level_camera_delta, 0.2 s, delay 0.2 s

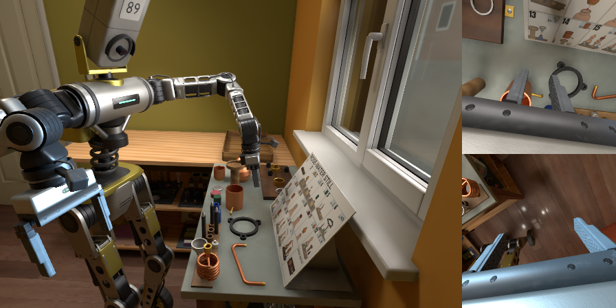R -261 316 368, 19 98 -7, -34 0 -94, 110. L 105 439 867, 20 98 -2, -10 0 -99, 36. Base. Camera 579, 1 36 93, 100 -2 0

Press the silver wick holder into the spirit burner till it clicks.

R500500500 L445500415500502502500 B500500500
